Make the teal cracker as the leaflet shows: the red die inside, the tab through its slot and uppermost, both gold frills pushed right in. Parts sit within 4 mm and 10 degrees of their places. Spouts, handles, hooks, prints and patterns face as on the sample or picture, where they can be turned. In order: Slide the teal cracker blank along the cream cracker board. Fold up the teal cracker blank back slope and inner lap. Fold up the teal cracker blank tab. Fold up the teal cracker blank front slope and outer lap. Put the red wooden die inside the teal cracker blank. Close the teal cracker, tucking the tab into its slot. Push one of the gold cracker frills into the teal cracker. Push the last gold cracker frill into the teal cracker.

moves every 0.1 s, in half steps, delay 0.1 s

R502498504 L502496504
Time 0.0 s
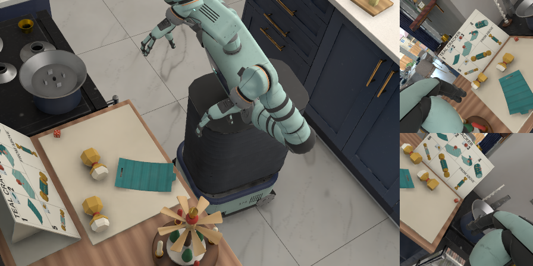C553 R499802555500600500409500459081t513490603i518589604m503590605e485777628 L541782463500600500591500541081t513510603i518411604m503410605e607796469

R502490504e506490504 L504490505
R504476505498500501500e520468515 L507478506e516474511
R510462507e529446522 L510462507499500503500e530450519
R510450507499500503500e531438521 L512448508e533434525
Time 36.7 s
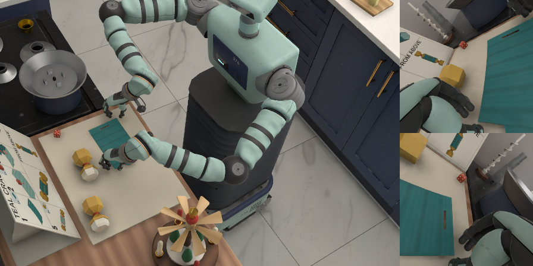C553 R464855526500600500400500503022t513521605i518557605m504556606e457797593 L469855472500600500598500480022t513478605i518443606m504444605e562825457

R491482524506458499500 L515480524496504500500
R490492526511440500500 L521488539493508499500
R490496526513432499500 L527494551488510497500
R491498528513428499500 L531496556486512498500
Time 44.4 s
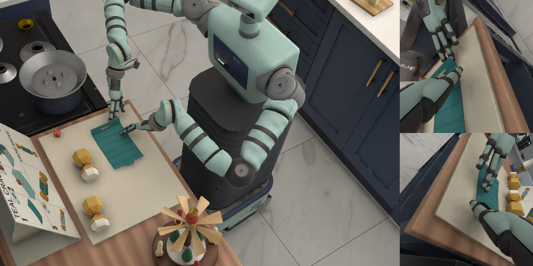C553 R459861542474596509510512401024t547587563i522618584m504629585e460808633 L491859499499596472589488457022t547413562i523380582m504377592e567827455

hold
R503498501i500503495
Ri501503495
Ri501503495 L504496498m500501500
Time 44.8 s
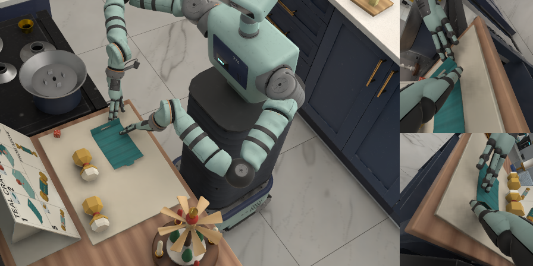C553 R459861542474596509510512401024t547587563i522620583m504629585e460808633 L491859499500596472589488457023t547413562i523380582m504374589e567827455

Ri500500499
L504498498m500497496
hold
Ri500502498
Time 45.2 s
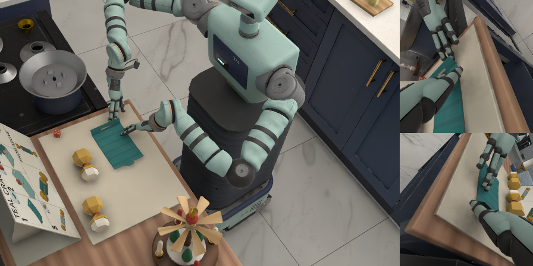C553 R459861542474596509510512401024t547587563i522618584m504629585e460808633 L491859499499596472589488457023t547413562i523380582m504375590e567827454

hold
Ri501502497
R504498498i501502497 L502498499
L503500497500502500500m500501500
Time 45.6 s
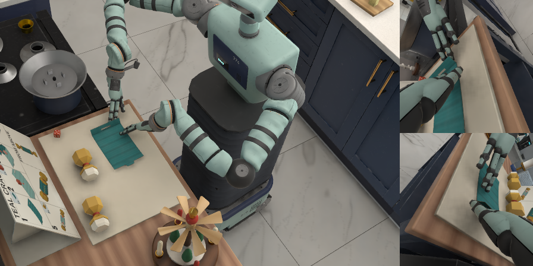C553 R459861542474596509510512401024t547587563i522620583m504629585e460808633 L491859499500596472589488457023t547413562i523380582m504374589e567827454

R505498498i500501498 L503504497500504500500m500498497
R509498496 L503508497m500497496
R508498494499502503500 L504508498
R508498494 L504506500
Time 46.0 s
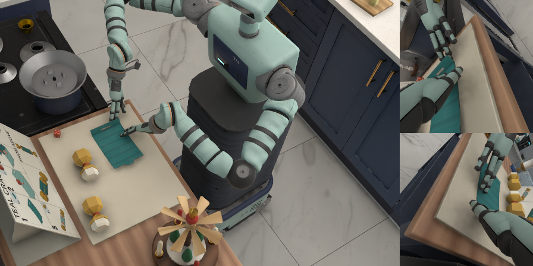C553 R460861541473596509509512401024t547587563i522619584m504629585e459809632 L491861498499596472589488455023t547413562i523380582m504374589e568828454

R507498495i501502497 L504506498m500497496
R505498498 L505510498
R505492496502502499500i502502496 Lm501498496
R505480496i502503496m500500501
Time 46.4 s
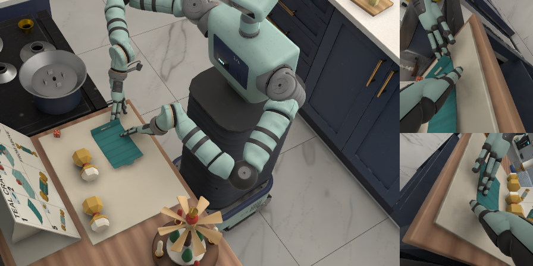C553 R461861540473596510508512401024t547587563i522619584m504628586e459809631 L492862498498596472589489455025t547413562i522379580m502371586e570829454

R507474490500500500500i501503496 L502504499i500501501m502499498
R510474487i500502497m499500500 Lm502500498
R505488496i500502496m500500499 Lm503502501
R494508511i500503496m500502498 Lm503500498
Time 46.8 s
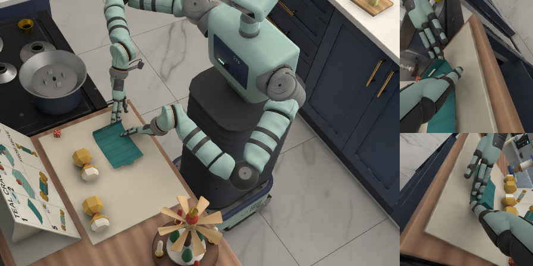C553 R462857539473596510508512401023t547587563i522618584m503627588e459807629 L492862498497596472589490455025t547413562i522379580m502371585e570829454

R490518517i501503495m500502497 Li500502502m503503500
R494522511m500502497 Li500502503m503500497
R502516499i500503497 Lm503501498
R510502487i500502498 Lm503501499
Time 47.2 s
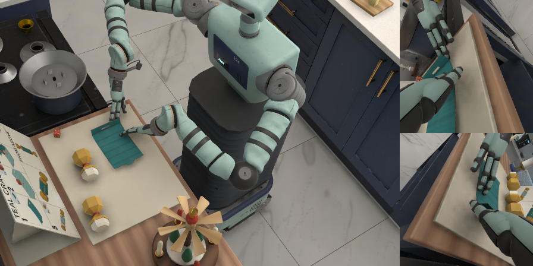C553 R461862541473596509508512401024t547587563i523620582m503628588e459809631 L492862498498596472589489455026t547413562i522378580m504370583e570829454

R511490486i500501499 Lm502500499
R510480489i500498502 Li501502502
R511476486m501503496 Lm501500500
R515476480m500503497 Li501502503m500501501
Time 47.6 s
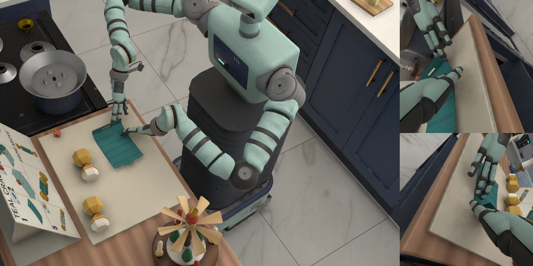C553 R463859538473596510508512401023t547587563i522618584m504627588e458809628 L492862498498596472589489455026t547413562i522378579m505370581e570829454

R515484480i500501498 Li501504505m500501502
R513492481
R510496487i501503496 Li501503504m500501503
R505496496i500501498
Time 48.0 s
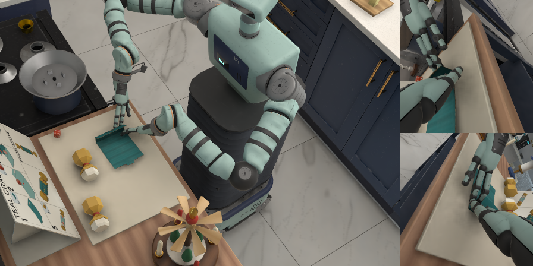C553 R465857534473596510508512401024t547587563i522619583m503629586e457809624 L492862498498596473589489455026t547413562i522378580m505370583e570829454

R500496504i500502498m500501498 Lm499501503
R494498511m500499500 Li501504505
R490504517i501502499 Li502504504
R487510521i501500500 Li502504504m499502503
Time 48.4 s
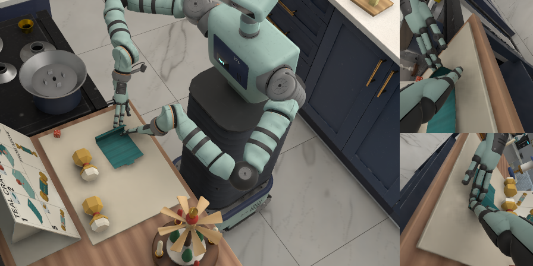C553 R464857536473596509508512401025t547587563i522621581m503628586e458808626 L492862498498596473589489455026t547413562i522379581m504370584e570829454

R486510522 L498498501i502504504
R486506522 L496492502i502503503m499502503
R487504521 L498486501
R491500519 L500482500i501502500m500500501
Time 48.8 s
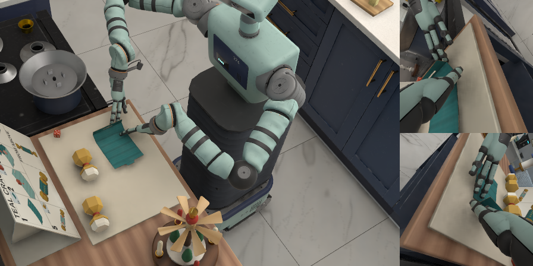C553 R460859541473596509508512401024t547587563i523620582m503628586e459808632 L491861498498596472589489455023t547413562i523383586m503372587e568828454

R497498512 L503484501m500499499
Li499498497
Li499496495
L502496499i499496496
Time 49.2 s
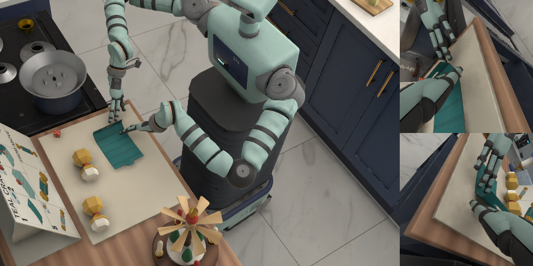C553 R460860542473596509508512401024t547587563i523620581m503628586e460808633 L491859498499596472589488455023t547413562i523382584m503371586e568826454

Li499498498
hold
R506498504 L503496497
R516498512500498500500 L509494485
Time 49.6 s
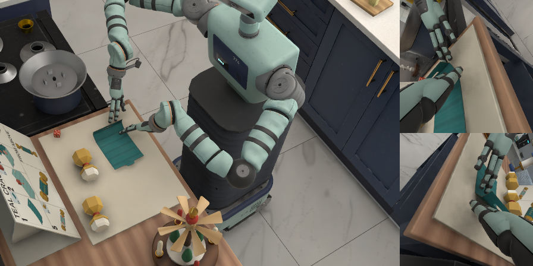C553 R460860542473596510508512401024t547587563i523620581m503628586e460808633 L491859498499596472589488455025t547413562i522380581m503371586e568826454

R532496519 L515490469
R551496526 L524484450501498502500
R562496516 L530482430
R562492477 L531486412
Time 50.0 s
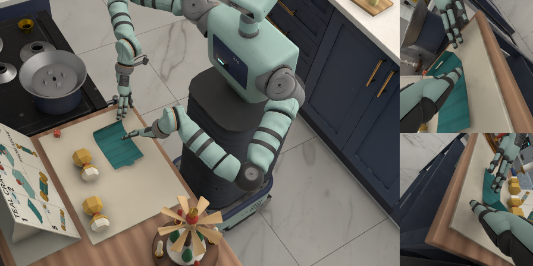C553 R469860547473596509509512401024t547587563i523620581m503628586e461807636 L495856487498596472589489456025t547413562i522380581m503371586e577824449

R556488438 L533494400e566496477
R548490420 L534500398
R539492415 L530506410
R529494413 L519518439
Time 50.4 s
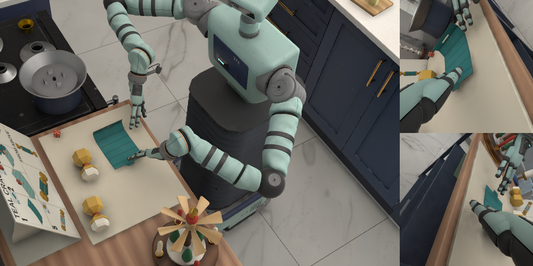C553 R480858531473596510509513401024t547587563i523620581m503628586e457812616 L502856465499596472589489456025t547413562i522380581m503371586e591822444

R520498417 L509524470
R514500424 L499520498
R510500434 L492512512
R507500451 L490504517
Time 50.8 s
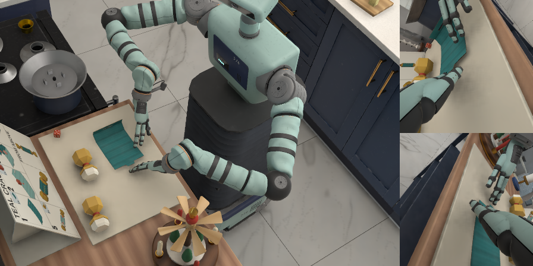C553 R483858513473596510509513401024t547587563i523620581m503628586e458814597 L502861462499596472589489456025t547413562i522380581m503371586e593825445

R504500470 L492500517
R503506488 L495498513m500499499
R502510499 Li500500501m501499499
R500508504 L498498505i501500500m501501500
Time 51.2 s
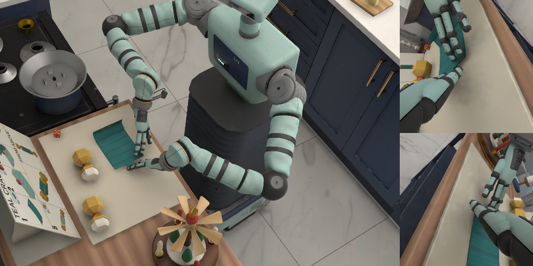C553 R484860508473596510509512401024t547587563i523620581m503628586e459816593 L501862464499596472589489456025t547413562i522380581m503370585e591826445

R500508504 L498498505
R501510506 L500496504i501499499m500501501
R501508506i499500500m500501500 L500496504i501499499
Rm501501500 L497496508
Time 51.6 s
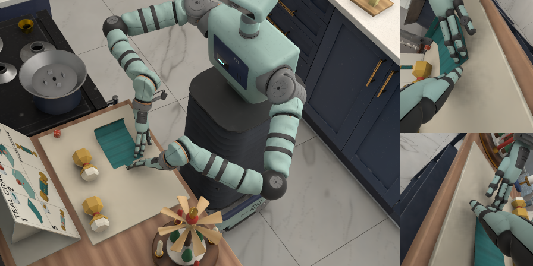C553 R484862509473596509509512401026t547587563i522621580m503630584e459818594 L500862465499596472589489456025t547413562i523379581m504371585e590826446

R500502504m501499502 L496494511i500501501
Rm501499501 L494490511
Ri501499502 L494488511
Rm502499501 L493490514
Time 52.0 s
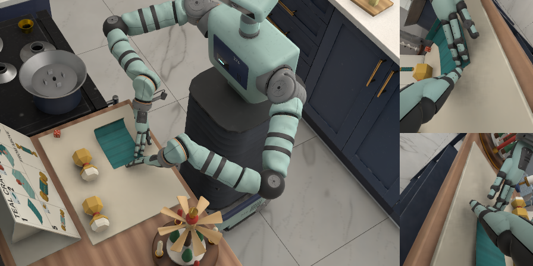C553 R484862509473596508509511401026t547587563i522622579m503631583e459818594 L499860467499596472589489456025t547413562i523379581m504371586e588825446

Ri501498503m502498502 L491494515
Ri501497503m502497503 L494498511
Ri501497503m502496504 L497502508
L500506504
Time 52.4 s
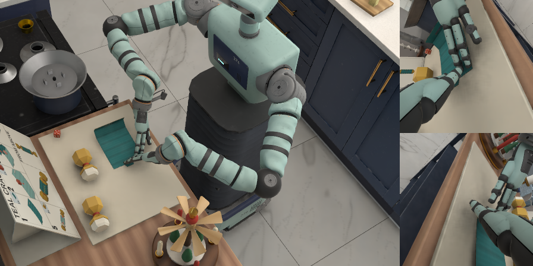C553 R484862509474596508509511401026t547587563i522622580m503630584e459818594 L497860470499596472589488456025t547413562i523379581m504371586e586826446

L501508502
R502502504i500497503m502497504
Rm502497504 L501498502m500500499
Ri501497504 L500490500
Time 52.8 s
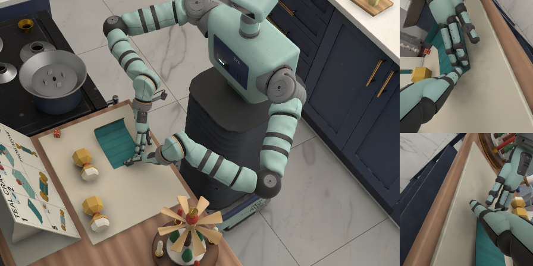C553 R484862509473596508509511401026t547587563i522621580m503630584e459818594 L497862470498596472589489456025t547413562i523379581m503371585e586826447

Ri501497504m502496505 L504480498m501500500
L513474494
R501500502 L525476491m500500501
R500494500 L535490495
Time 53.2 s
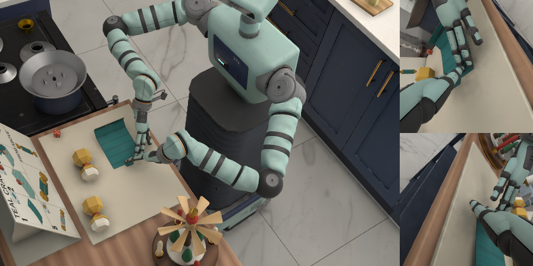C553 R484862509474596508509510401025t547587563i522621581m503629585e459818594 L500857468498596472589489456025t547413562i523379581m504371585e589823445

R501488497m502496504 L543504503
R502482499 L542512512
R498480505i500499500 L535512515
R488486523i500502498m499502498 L520510515
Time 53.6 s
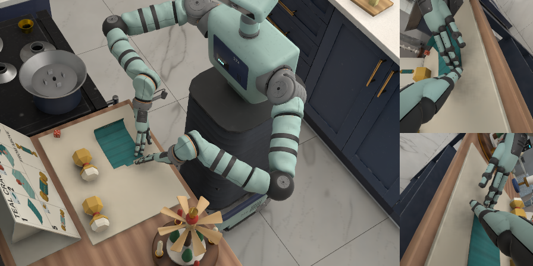C553 R484859509473596509509512401022t547587563i523618584m505625589e459815593 L509860470498596472589489456025t547413562i523379581m504371586e597824444

R481494537m499503497 L506508513
R479498536e495506537
R483498527i499500499m499502498 L500498504
R493498514i499501499
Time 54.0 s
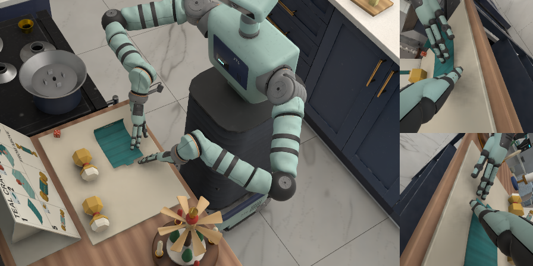C553 R479859516473596509509512401024t547587563i523620582m504628586e458816601 L509861471499596472589488456025t547413562i523379581m504371586e597824444

Ri500500499
hold
hold
R502496504
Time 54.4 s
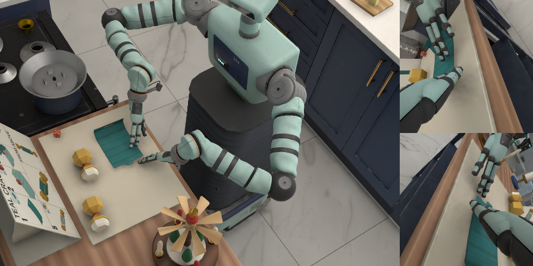C553 R479859516473596509509512401025t547587563i523620581m504629586e458815602 L509861471499596472589489456025t547413562i523379581m504371586e597824444

hold
L500498504
hold
hold
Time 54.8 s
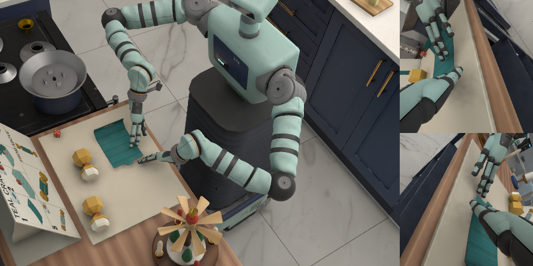C553 R479859516473596509509512401025t547587563i523620581m504629586e458815602 L509861471499596472589488456025t547413562i523379581m504371586e597825444

R501496522500502500500 L500496489500502500500
R502496543500504500500 L494496476500504500500
R498496560500504500500 L480496469500506500500
R493498569500506500500 L467496464497506499500
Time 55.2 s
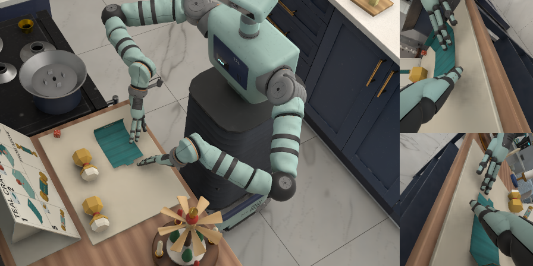C553 R479858524473596510507512401025t547587563i523620581m504629586e457814610 L507861467498596472588488453025t547413562i523379581m504371586e596824444

R486502558 L466498471
R481504541 L473498483e477512508
R487508521 L488498492
R498508505 L499498498
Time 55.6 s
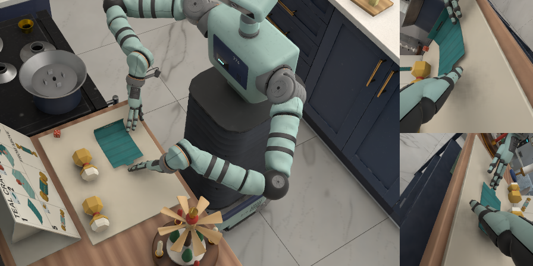C553 R476860533474596510505512401025t547587563i523620581m504629586e457813620 L501861462498596472587488453025t547413562i523379581m504371586e592825445

R503508501
R503506501 Lm500502502
L498498505
R501500502m500499501 L494500511m500502501
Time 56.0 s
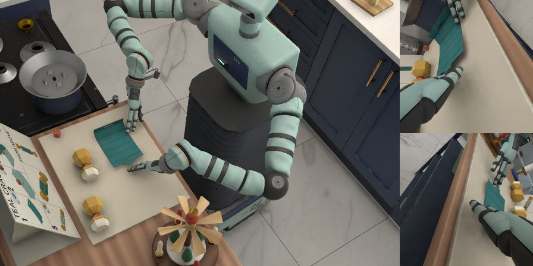C553 R476862533474596510505512401025t547587563i523620581m503630585e458814620 L501861462498596471587488453024t547413562i523379581m503372587e591825445

L493500514m500499499
Rm500499500 L494498516m501499499
L493494514500500500500m501499499
L494488511m501500499
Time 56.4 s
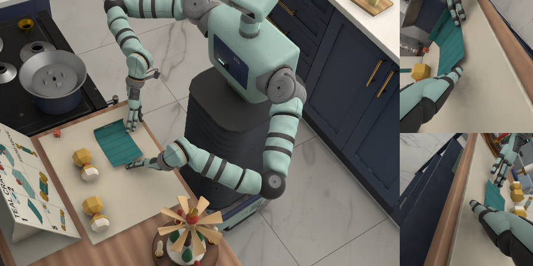C553 R476862533474596510505512401025t547587563i523620581m503629585e458814620 L499861465498596472587488453025t547413562i523379581m503371586e589826446

Rm501499501 L495490513m501500500
L495494513
R502494499 L497498508m500500501
R501492497m501499502 L501502502
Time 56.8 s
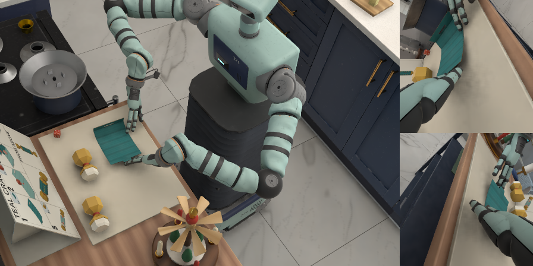C553 R476861533474596510505512401025t547587563i523620581m504629585e458814620 L498861467498596471587488453025t547413562i523380582m504371585e587826446

R502486499
R504480498 L503498501m500499499
R511482486m499500500 Lm500499498
R522488471
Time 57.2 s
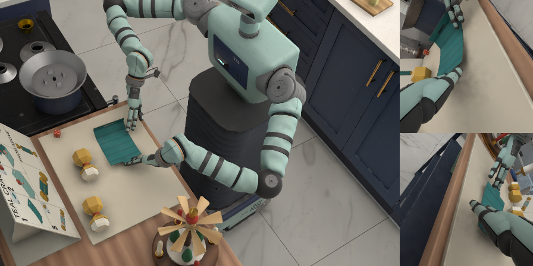C553 R477859532474596510505512401025t547587563i523620581m504628586e457813618 L498861467498596471587488453025t547413562i523380582m504370585e587826446

R526490449
R525492432 Lm500499498
R523494429 Lm500499498
R520494436
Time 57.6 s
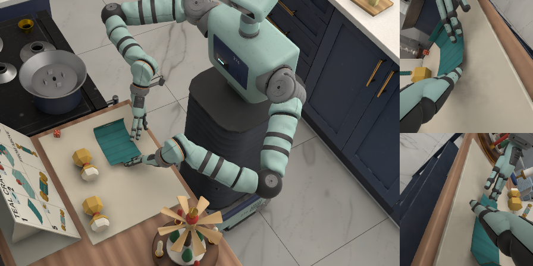C553 R482858518474596511505513401025t547587563i523620581m503629586e457814602 L498861467498596471587488453024t547413562i523380582m504372587e587826446

R515494454 Lm500499498
R509496472
R504498489
R502498499 Lm500498497
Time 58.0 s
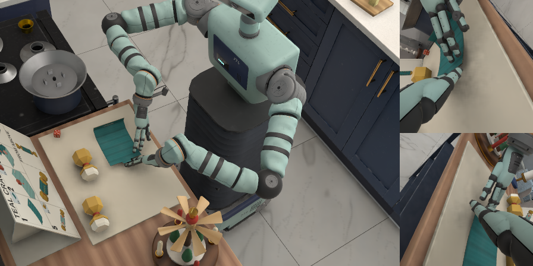C553 R484857511474596511505513401025t547587563i523620581m503629586e459814594 L498861467498596472587488453024t547413562i523380582m504373588e587826446

hold
Lm500498496
R501498502500502500500 L501498502500502500500m500497496
R500500500500508500500 L497498497500508500500m500497495
R498504496498512501500 L495496493500514500500m500497495
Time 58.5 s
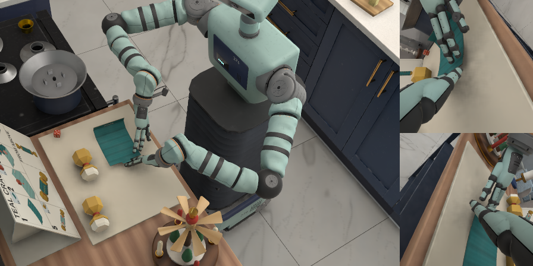C553 R484858510474596511503512401025t547587563i523620581m503629586e459814593 L498861467497596472587488451024t547413562i523380582m503373588e587826446

R498508496498510501500 L495498498500510500500m500497495
R500510500500504500500 L496500502
R501510502 Lm500499498
R502508504 L499500503
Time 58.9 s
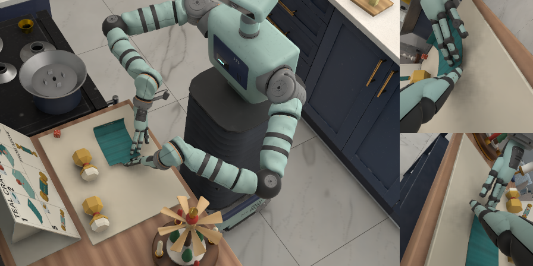C553 R483860510475596512498512401025t547587563i523620581m503629586e459816593 L496861466496596472584488447024t547413562i523380582m503372586e586826447

R503508501 L499500498
R504506500 L499498494m501498497
R506506499i500499501m502499501 L498498490i499499499
R504508498 L498498490
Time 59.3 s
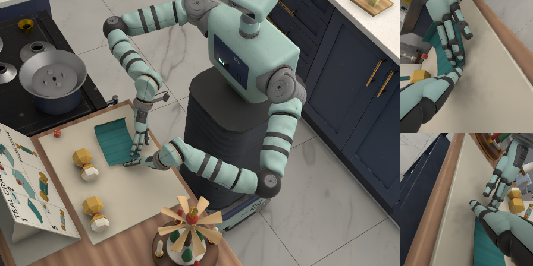C553 R484862510474596512498511401025t547587563i522621581m502629585e460817593 L496862465495596472584488446024t547413562i523380582m504372587e586826447

Lm500499497
R503502501 Li499499499m499499497
Rm503499502 Li500499498m499499496
Rm504499502
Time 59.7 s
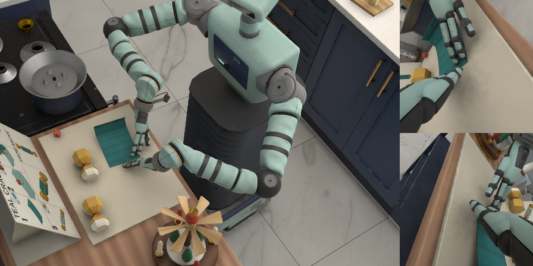C553 R484862509474596511498510401025t547587563i522620581m502629585e460818593 L496862464495596472584488446025t547413562i522379581m504371586e586826447

Ri502499502m504498502 Li500499498m499498495
Rm504497503 Li500500499m500500499
Li500501500m500501503
Ri502500501m504498502 Lm500503505
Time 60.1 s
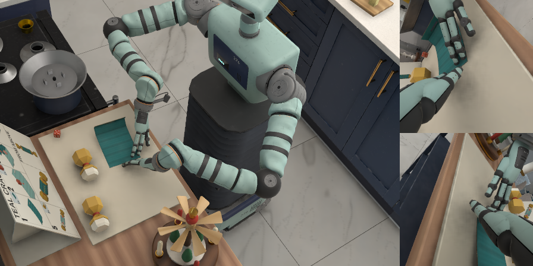C553 R484862509474596510498510401025t547587563i522621581m503629585e460818593 L496862464496596472584488447025t547413562i522379580m503370582e586826447

Li500500501
Li500499500m500500501
Ri502498502 Li500500501m500501501
Rm503497503 Lm501500500
